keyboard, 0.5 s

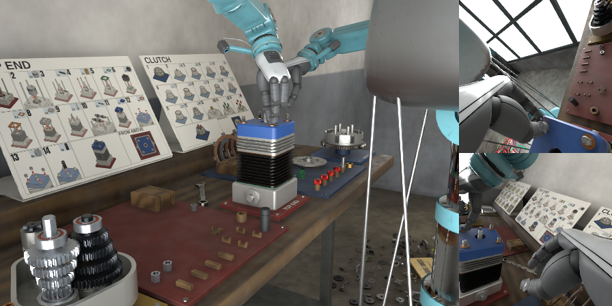R 133 129 1097, -14 86 -49, -98 -19 -5, 21, tips 15 29 125, 21 65 125, 4 65 125. L 87 136 885, 0 100 -1, -34 1 94, 1, tips 16 -35 124, 16 -58 126, 7 -45 63. Base. Camera 340, 0 23 97, 100 1 0

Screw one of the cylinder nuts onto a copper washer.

R> x1 L> s1 q26 z4 thumb -1 17 5 index -3 -20 6
